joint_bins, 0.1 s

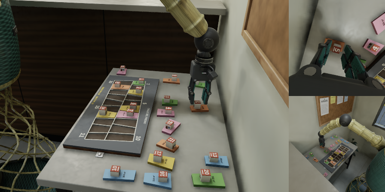R joints 120 -2 -14 79 19 -44 84, 875 -312 57, -1 0 -100, -97 22 1, 40. Torso joints 662. Base. Camera 457 -1090 541, 22 84 -49, 97 -24 1

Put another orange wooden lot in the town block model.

125 128 128 127 128 130 128 92 128 128 128 128
